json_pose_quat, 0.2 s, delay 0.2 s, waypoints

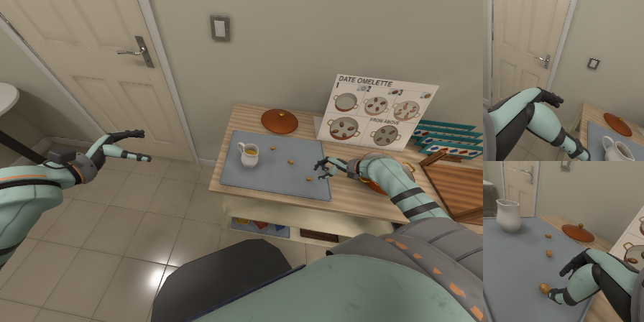R 322 -452 61, 8 45 -89, 99 -16 0, 17, tips 13 19 105, 13 59 105, 6 36 63. L 452 107 286, 13 -88 -45, -99 -16 3, 81, tips 13 10 103, 18 -89 104, 3 -89 105. Base. Camera 114 -27 606, 54 -22 -81, -34 -94 3
{"right": {"position": [0.322, -0.452, 0.061], "rotation": [0.151, -0.741, -0.629, -0.182], "gripper": 0.017, "thumb": [0.013, 0.019, 0.105], "index": [0.013, 0.059, 0.105], "middle": [0.006, 0.036, 0.063]}, "left": {"position": [0.452, 0.107, 0.286], "rotation": [0.350, 0.653, -0.546, 0.392], "gripper": 0.081, "thumb": [0.013, 0.010, 0.103], "index": [0.018, -0.089, 0.104], "middle": [0.003, -0.089, 0.105]}, "base": [0.000, 0.000, 0.000]}

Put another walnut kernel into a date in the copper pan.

{"right": {"position": [0.325, -0.435, 0.027], "index": [0.013, 0.060, 0.105]}, "left": {"position": [0.451, 0.107, 0.286], "rotation": [0.350, 0.652, -0.546, 0.392]}}
